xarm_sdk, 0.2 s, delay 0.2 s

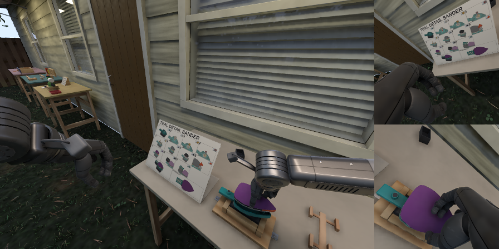R 428 -238 148, -12 11 -99, 76 -62 -17, 33, tips 15 22 125, 23 69 124, 6 70 124, -10 40 66, -21 39 59. L 369 222 324, 1 0 -100, -98 18 -1, 19, tips 15 -30 124, 24 -63 125, 7 -64 125, -10 -41 66, -21 -39 60. Base. Camera 101 0 614, 89 -1 -46, -1 -100 0
right.set_servo_cartesian([427.6, -237.6, 147.6, -170.5, -0.7, 50.6])
right.set_gripper_position(291)
right.move_thumb(15.0, 21.8, 124.5)
right.move_index(23.0, 69.3, 124.2)
right.move_middle(5.8, 70.3, 124.2)
right.move_ring(-10.2, 40.3, 66.0)
right.move_little(-21.3, 39.4, 59.5)
left.set_servo_cartesian([369.2, 221.8, 324.0, -179.7, 0.2, -100.2])
left.set_gripper_position(167)
left.move_thumb(15.2, -29.6, 124.3)
left.move_index(23.8, -63.2, 124.9)
left.move_middle(6.6, -63.9, 124.8)
left.move_ring(-10.2, -40.7, 66.3)
left.move_little(-21.4, -39.2, 59.6)
base.move(0.0, 0.0, 0.0)

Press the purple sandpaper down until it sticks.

right.set_servo_cartesian([417.5, -245.4, 145.6, -168.9, 0.0, 50.9])
right.set_gripper_position(329)
right.move_thumb(15.1, 21.5, 124.8)
right.move_index(24.5, 75.2, 126.4)
right.move_middle(6.5, 73.9, 126.5)
right.move_ring(-10.4, 40.2, 65.5)
right.move_little(-21.7, 39.3, 58.9)
left.set_servo_cartesian([371.5, 222.7, 323.2, -179.8, 0.2, -100.2])
left.set_gripper_position(171)
left.move_thumb(15.3, -29.4, 124.4)
left.move_index(23.7, -63.8, 125.5)
left.move_middle(6.6, -63.9, 124.7)
left.move_ring(-10.3, -40.9, 66.3)
left.move_little(-20.8, -38.8, 59.3)
base.move(0.1, 0.1, 0.0)
